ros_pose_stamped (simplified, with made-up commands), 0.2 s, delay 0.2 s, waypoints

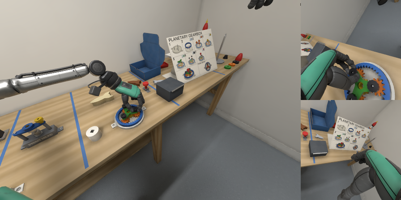R 520 -141 387, 0 1 -100, 99 16 1, 96, tips 15 -12 123, 21 106 124, 4 106 125, -13 107 122, -28 104 102. L 499 198 53, 0 1 -100, -30 95 1, 11, tips 25 -35 124, 25 -64 126, 4 -59 124, -10 -40 60, -21 -40 54. Base. Camera 205 24 385, 72 23 -66, 25 -97 -7
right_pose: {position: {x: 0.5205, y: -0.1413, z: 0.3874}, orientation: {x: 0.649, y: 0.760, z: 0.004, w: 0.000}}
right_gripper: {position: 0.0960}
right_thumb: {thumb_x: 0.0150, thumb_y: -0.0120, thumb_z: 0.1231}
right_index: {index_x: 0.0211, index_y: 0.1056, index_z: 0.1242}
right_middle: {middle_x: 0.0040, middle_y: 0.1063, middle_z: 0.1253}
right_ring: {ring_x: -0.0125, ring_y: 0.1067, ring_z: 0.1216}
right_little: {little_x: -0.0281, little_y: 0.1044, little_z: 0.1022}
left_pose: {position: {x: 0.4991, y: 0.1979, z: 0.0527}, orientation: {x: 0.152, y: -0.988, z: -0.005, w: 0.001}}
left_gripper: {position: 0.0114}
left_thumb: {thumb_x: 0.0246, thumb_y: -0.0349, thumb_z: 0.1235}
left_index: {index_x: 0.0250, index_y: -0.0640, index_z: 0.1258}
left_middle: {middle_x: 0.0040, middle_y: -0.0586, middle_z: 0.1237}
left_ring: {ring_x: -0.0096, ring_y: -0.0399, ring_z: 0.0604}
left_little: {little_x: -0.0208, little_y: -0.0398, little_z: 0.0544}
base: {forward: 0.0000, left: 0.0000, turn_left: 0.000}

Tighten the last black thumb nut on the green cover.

right_pose: {position: {x: 0.5200, y: -0.1414, z: 0.3875}, orientation: {x: 0.649, y: 0.761, z: 0.003, w: 0.000}}
left_pose: {position: {x: 0.4992, y: 0.1963, z: 0.0529}, orientation: {x: -0.214, y: -0.977, z: -0.003, w: 0.003}}
left_gripper: {position: 0.0008}
left_thumb: {thumb_x: 0.0093, thumb_y: -0.0553, thumb_z: 0.1148}
left_index: {index_x: 0.0219, index_y: -0.0487, index_z: 0.1209}
left_middle: {middle_x: 0.0056, middle_y: -0.0527, middle_z: 0.1220}
left_ring: {ring_x: -0.0097, ring_y: -0.0399, ring_z: 0.0591}
left_little: {little_x: -0.0208, little_y: -0.0399, little_z: 0.0524}
base: {forward: 0.0000, left: 0.0001, turn_left: 0.001}
